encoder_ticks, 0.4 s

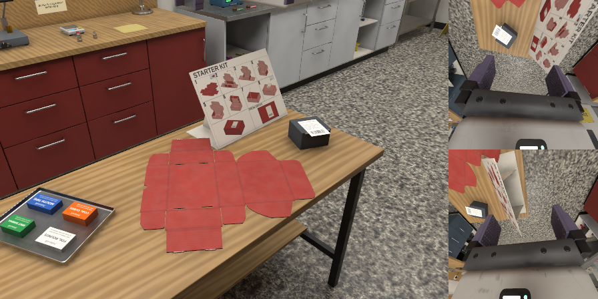R joints 92 19 -82 106 94 -98 88, 448 -8 479, 0 0 -100, 0 -100 0, 94. L joints 116 71 -97 130 108 -98 60, 365 313 530, 0 0 -100, 0 -100 0, 94. Torso joints 529. Base. Camera 1319 1072 740, -59 -61 -53, -72 70 0
3092,2267,1120,3258,3120,931,3044,94,3363,2851,946,3530,3274,936,2735,94,529,0,0,2048

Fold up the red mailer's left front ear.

3093,2266,1121,3256,3120,931,3044,94,3364,2851,947,3528,3274,935,2733,94,529,26,-1,2072
